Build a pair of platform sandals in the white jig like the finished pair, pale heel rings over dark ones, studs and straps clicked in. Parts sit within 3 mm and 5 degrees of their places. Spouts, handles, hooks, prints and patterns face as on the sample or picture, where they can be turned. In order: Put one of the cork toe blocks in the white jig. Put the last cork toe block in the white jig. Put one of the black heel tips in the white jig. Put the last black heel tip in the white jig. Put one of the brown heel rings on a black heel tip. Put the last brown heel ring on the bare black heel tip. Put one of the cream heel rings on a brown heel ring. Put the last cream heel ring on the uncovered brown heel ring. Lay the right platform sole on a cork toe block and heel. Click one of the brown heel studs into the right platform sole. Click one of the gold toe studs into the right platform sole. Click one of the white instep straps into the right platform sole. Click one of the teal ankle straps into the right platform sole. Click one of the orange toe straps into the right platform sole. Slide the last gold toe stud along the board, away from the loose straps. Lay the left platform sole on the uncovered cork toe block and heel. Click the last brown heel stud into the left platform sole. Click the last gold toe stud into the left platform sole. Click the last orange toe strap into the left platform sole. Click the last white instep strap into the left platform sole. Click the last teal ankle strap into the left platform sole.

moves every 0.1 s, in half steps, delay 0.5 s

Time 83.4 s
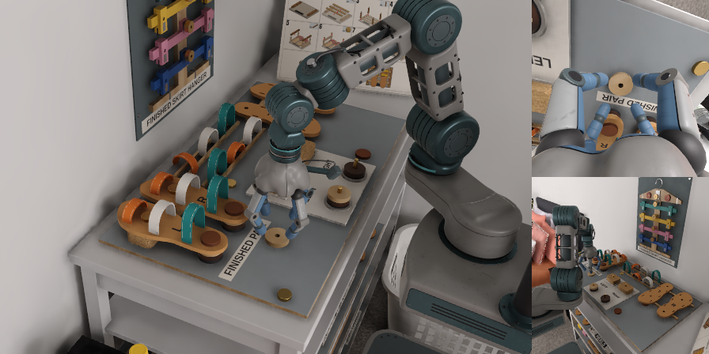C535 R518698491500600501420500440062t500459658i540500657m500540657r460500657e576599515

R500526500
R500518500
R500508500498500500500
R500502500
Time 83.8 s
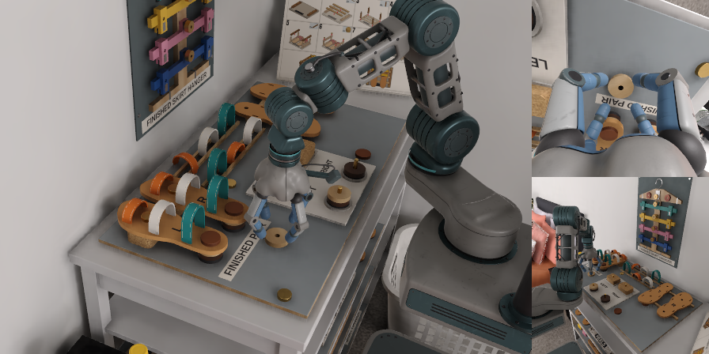C535 R518701491500600501420501440062t500459658i540500657m500540657r460500657e575600515

hold
hold
Ri496500501r504500501
hold
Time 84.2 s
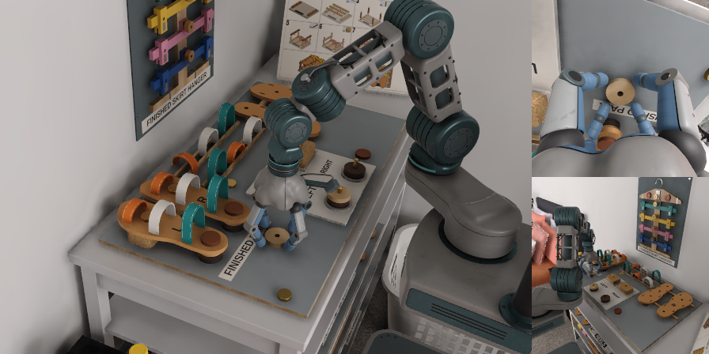C535 R518706490500600500420500440062t500459658i540500657m500540657r460500657e573601514

hold
Ri496500501r504500501
Ri496500501r504500501
Ri496500501r504500501
Ri496500501r504500501
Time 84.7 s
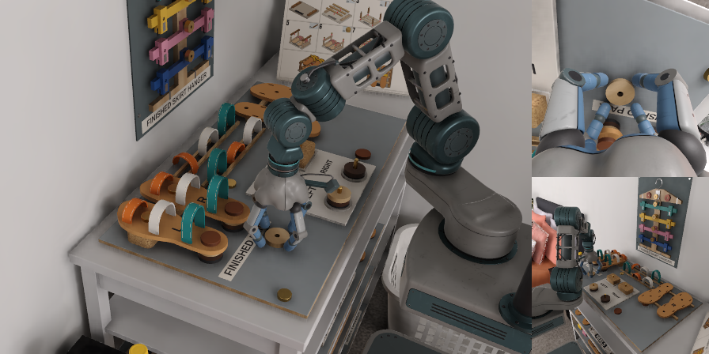C535 R518706491500600500420500440062t500459658i538500658m500540657r461500658e573601514

Ri496500501r504500501
hold
Ri496500501r504500501
hold
hold
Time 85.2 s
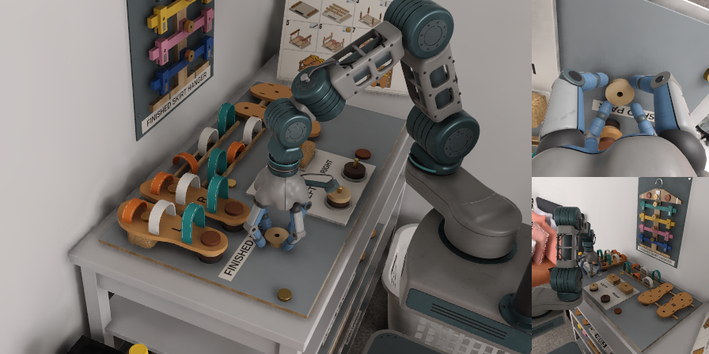C535 R518706491500600500420500440062t500459658i533500660m500540657r467500660e573601514

R502492500i495500500r504500500
R504480504r505500500
R513462515
R526452532
R546454557
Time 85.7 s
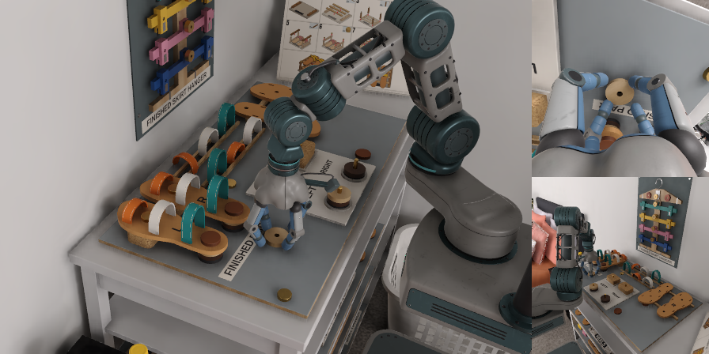C535 R518706491500600500420500440062t500459658i532500662m500540657r467500662e573601514

R559462577
R567468588
R572472590
R571474588
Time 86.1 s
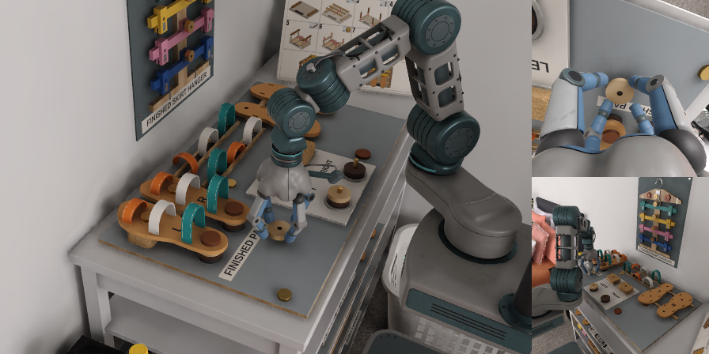C535 R520700493500600500420500440062t500459658i532500663m500540657r467500663e576599516

R571476588
R570476590
R570474590502500500500
R572478590
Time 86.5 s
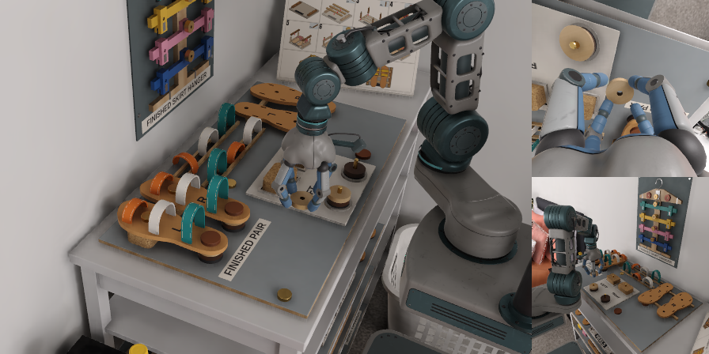C535 R534691512500600499420499440062t500459658i532500663m500540657r467500663e598595526

R569484588
R561502576
R546522559
R526530534
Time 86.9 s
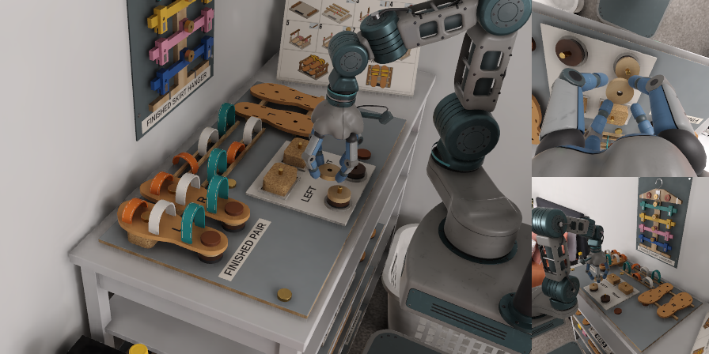C535 R548687528500600499420499440062t500459658i532500663m500540657r467500663e612594529

R511526513
R502516502
R500506500
hold
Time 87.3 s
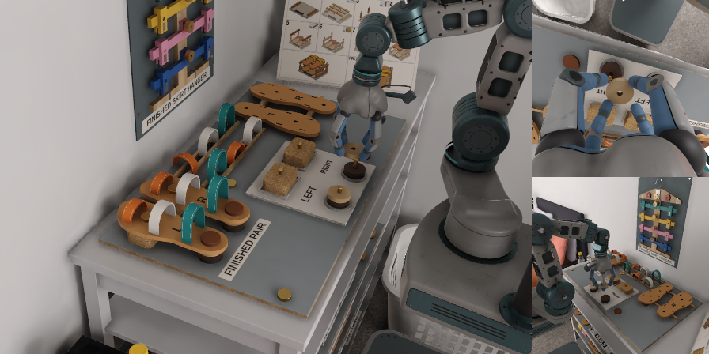C535 R562685545499600499420499440062t500459658i532500663m500540657r467500663e626594528

hold
hold
hold
hold
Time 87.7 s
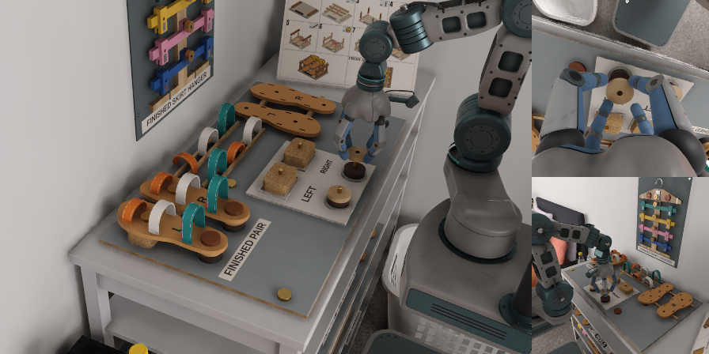C535 R564690549500600500420500440062t500459658i532500663m500540657r467500663e626594529

R500504500
R500510500
R500514500
R498514500
R500518500
R500524500
R500526500
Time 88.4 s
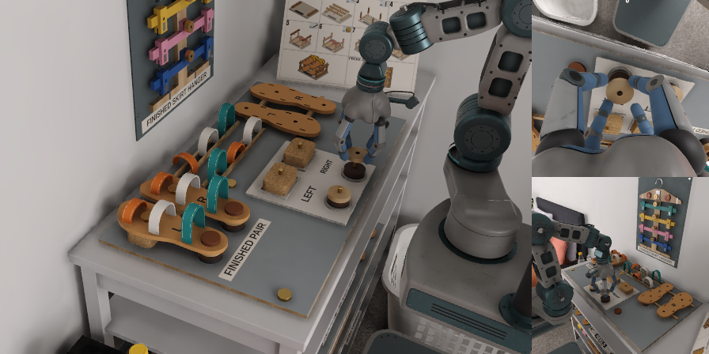C535 R564691548500600500420500440062t500459658i532500663m500540657r467500663e626594529

R500524500
R500514500
hold
hold
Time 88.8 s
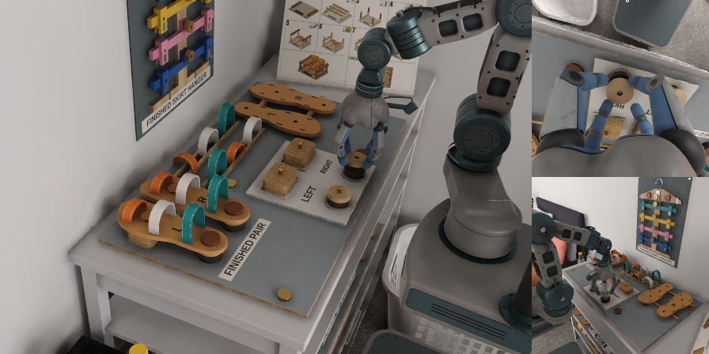C535 R564694548500600500420500440062t500459658i532500663m500540657r467500663e624594529

Ri504500499r496500499
hold
hold
Ri504500499r496500499
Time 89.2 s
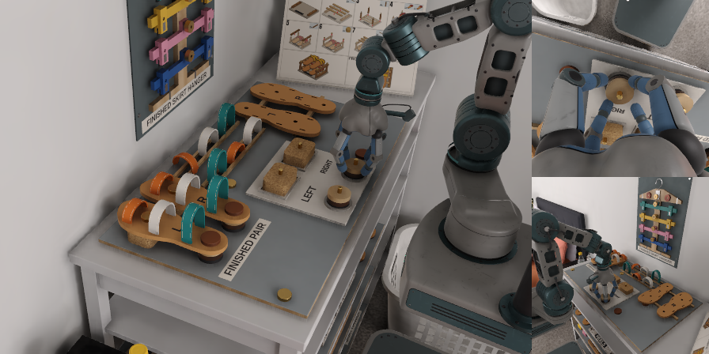C535 R564698548500600500420500440062t500459658i532500663m500540657r467500663e622594530

Ri504500499r496500499
Ri504500499r496500499
Ri504500499r496500499
Ri504500499r496500499
Ri504500499r496500499
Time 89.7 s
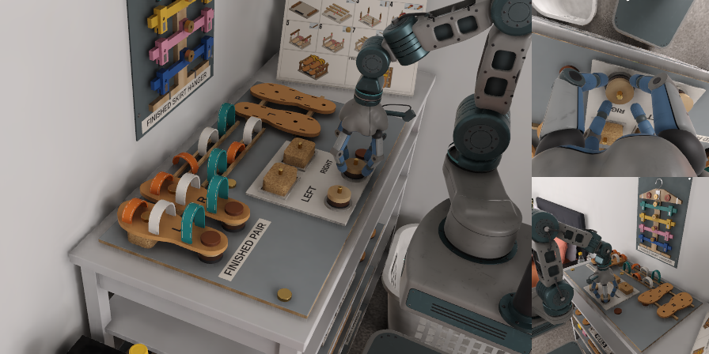C535 R564698548500600500420500440062t500459658i536500662m500540657r464500662e622594530

Ri503500499r497500499
Rr499500499
Ri500500499r501500499
R500498500t500495500i502500498m500505500r499500498
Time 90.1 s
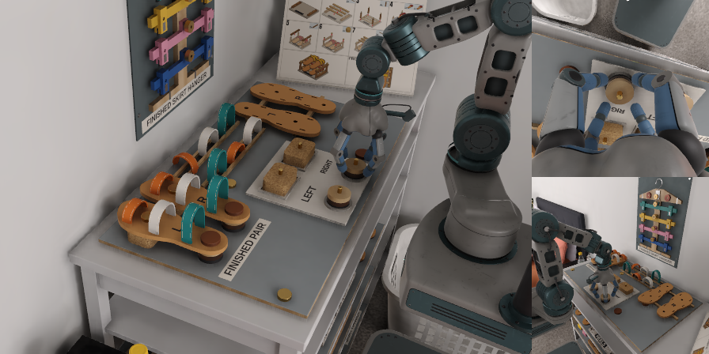C535 R564698548500600500420500440062t500459658i540500661m500540657r460500661e622594530

R500482500t500483500i514500498m500517500r486500498
R498466506t500473500i525500499m500528500r474500499
R490456533500502500500t500472500i528500499m500529500r472500499
R482456565500504500500
R475474592500506500500
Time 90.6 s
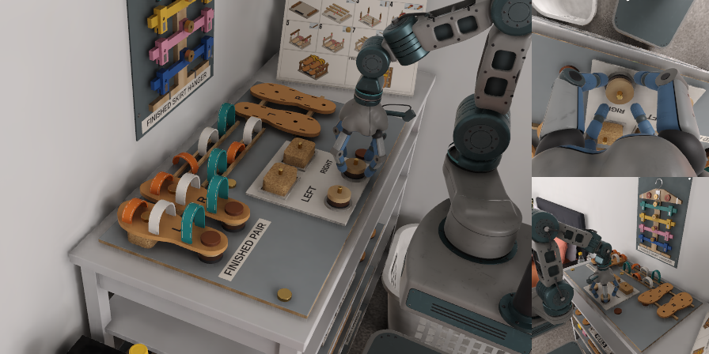C535 R564698548500600500420500440062t500459658i543500659m500540657r457500659e622594530

R470492606500510500500
R469504612500512500500e439514554
R469506612502514500500
R469506612502514500500
